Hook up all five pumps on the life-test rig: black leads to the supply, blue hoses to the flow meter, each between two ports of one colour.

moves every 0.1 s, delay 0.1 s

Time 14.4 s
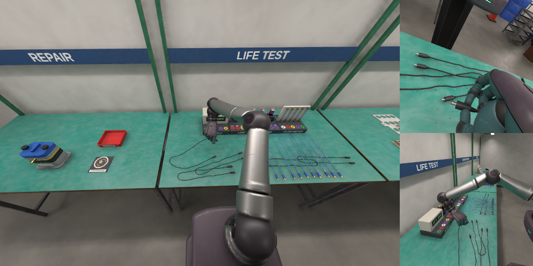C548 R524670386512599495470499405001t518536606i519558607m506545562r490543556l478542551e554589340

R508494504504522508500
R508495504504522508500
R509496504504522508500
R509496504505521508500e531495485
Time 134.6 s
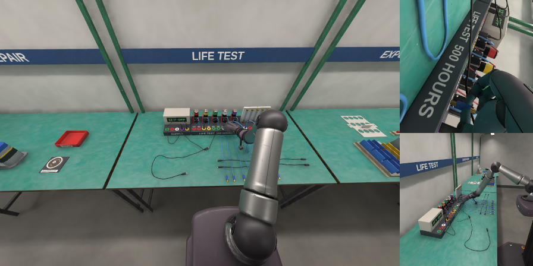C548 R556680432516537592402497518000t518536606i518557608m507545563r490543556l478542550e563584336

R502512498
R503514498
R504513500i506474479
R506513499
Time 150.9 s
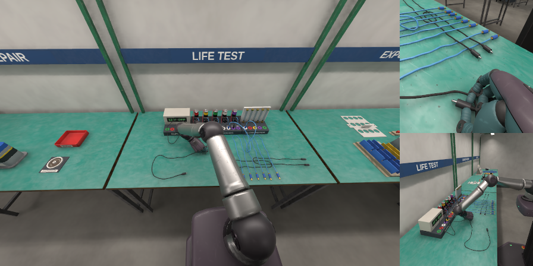C548 R509699391541588525554499416000t518537604i518560606m506544567r490540559l479540554e512604343

R501495501t501510495m500501498r500501498l500501498
R502487500
R501476500
R501465499t502508496i496492496m500501498r500501499
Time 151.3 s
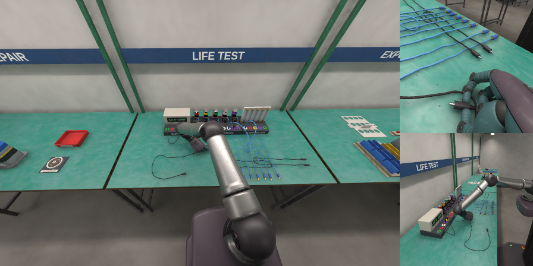C548 R509697392541588525554499416000t517536605i525557607m506544564r490541557l478541551e513603343

R501456499t502504498i495496498
R501453498
R501465499r499501499
R501481499t500505497i500495497
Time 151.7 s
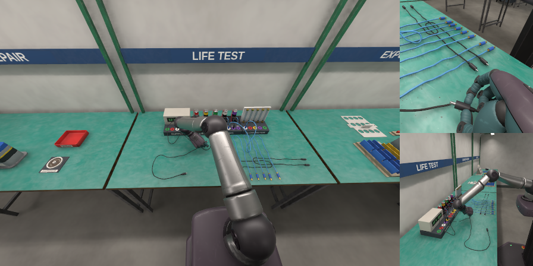C548 R509684392541588526554500416001t518535606i519558607m506545562r490542556l478542551e514593341

hold
hold
hold
hold
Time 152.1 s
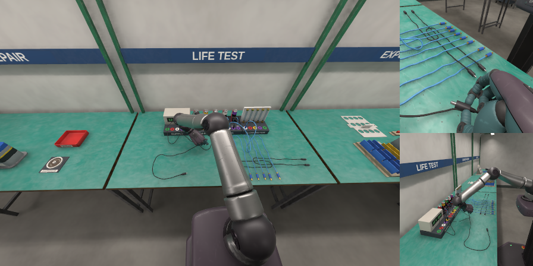C548 R509679392541588526554500416002t517535605i518558607m506545562r489543556l478542551e515590340

B500507500
Rt499505498 B500519500
B500533500
B500545500
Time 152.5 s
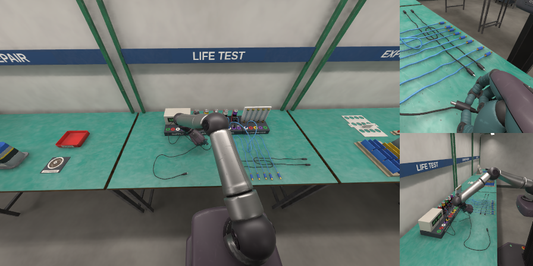C548 R508680392541588526554500416002t517535605i518558607m506545562r489543556l478542551e513590340

B500554500
B500559500
B500560500
B500557500
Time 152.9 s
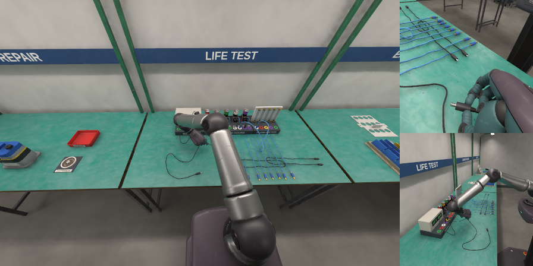C548 R509680392541588526554500416002t515535605i518558607m506545562r489543556l478542551e514590340

B500550500
B500539500
B500527500
B500513500
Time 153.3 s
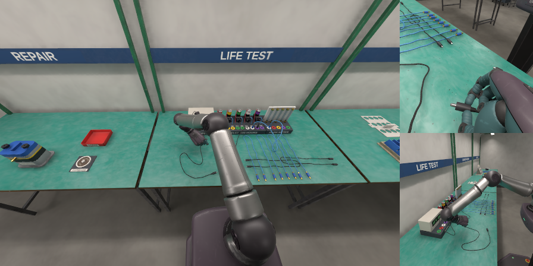C548 R510679392541587526554499416002t515535605i518558607m506545562r489543556l478542551e516590340

hold
hold
B500501500
R499497499499504502500
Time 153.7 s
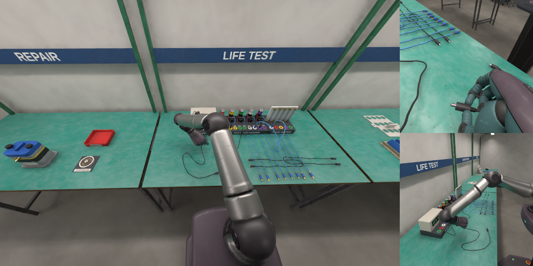C548 R509679392541588525554500416002t515535605i518558607m506545562r489543556l478542551e515590340

R498491500497510505500
R501487501495516508500
R502485502495519510500
R501487501496521510500
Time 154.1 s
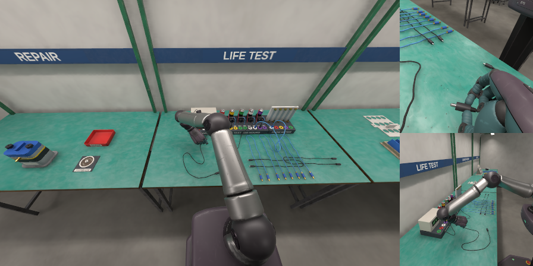C548 R509677392539590519545499411002t515535605i518558607m506545562r489543556l478542551e517591341

R501488501497521510500
R501490501497522510500
R502490501498521510500
R502491501499522509500
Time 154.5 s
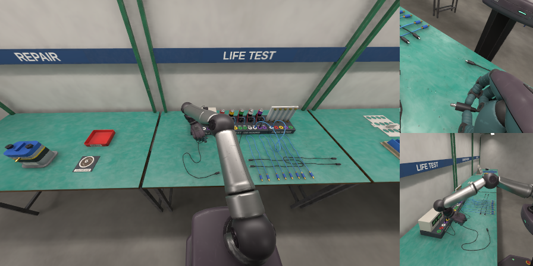C548 R508673392531595506521499402002t515535605i518558607m506545562r489543556l478542551e522594343

R502492501499522509500
R501493501500522509500
R502493501500522509500
R502493501501522508500
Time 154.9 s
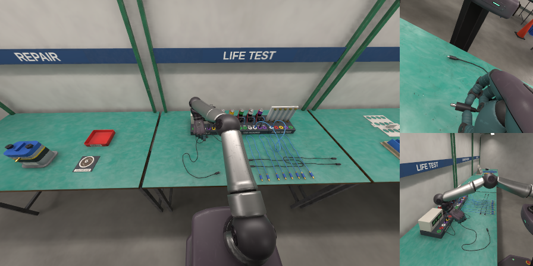C548 R508671392521598498495499400002t515535605i518558607m506545562r489543556l478542551e528596344

R502493501502522508500
R501494501502522508500
R502494501503522508500
R501495501503522508500
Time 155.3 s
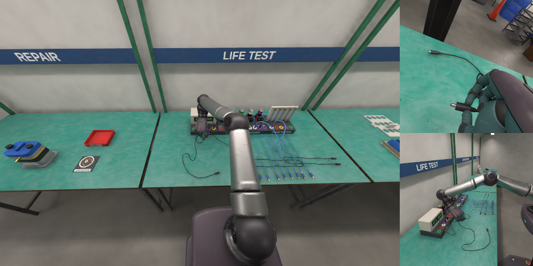C548 R508669393511599496469499405002t515535605i518558607m506545562r489543556l478542551e537593344

R502495501504522508500
R502495501504522508500
R502496501505522508500i501494497m500500501
R502496502505522507500i501495497
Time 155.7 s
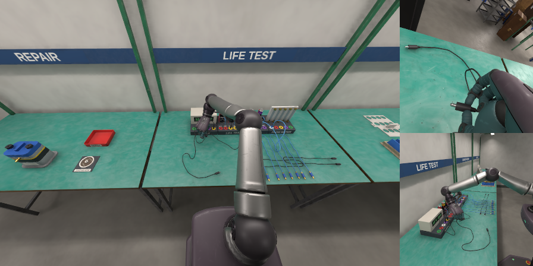C548 R508668394501600498445499417002t515535605i518558607m506545562r489543556l478542551e547588341

R501496502506522507500
R501496502506522507500
R501497502507521506500
R502498502508521506500
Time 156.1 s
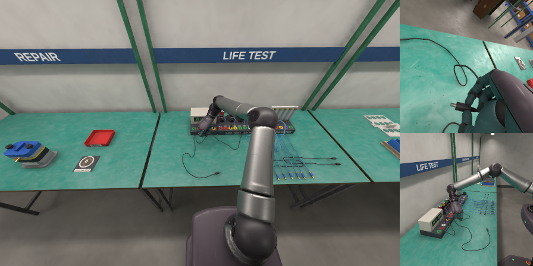C548 R508666395493600506425499434002t515535606i519558607m506545563r489543556l478542551e556581336

R501498502509521506500
R502497503509521506500i501494497
R501498503510521505500i501495498
R501499505511520505500
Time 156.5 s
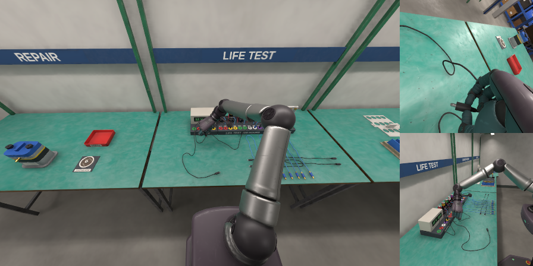C548 R508666397490598518410499456002t515535606i519557607m506545563r489543556l478542551e564575330

R501499505513519505500
R501500507514518504500i501495497
R501501508516517504500
R501503511518515504500
